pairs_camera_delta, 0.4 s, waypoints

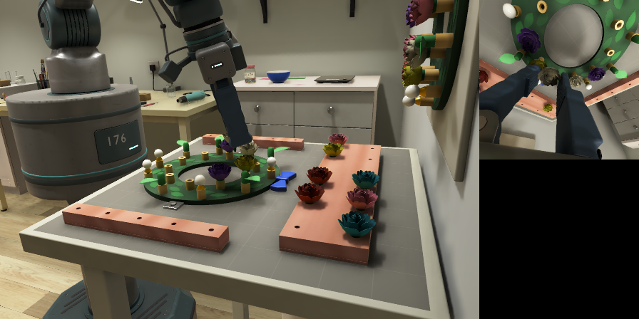R -4 -46 603, 29 86 42, -14 -39 91, 33. Camera 1024, -5 -95 -31

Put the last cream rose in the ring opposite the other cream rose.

position x=-113 y=+25 z=-4 rotation rx=-0.8 ry=-14.3 rz=-3.7 grip=-3
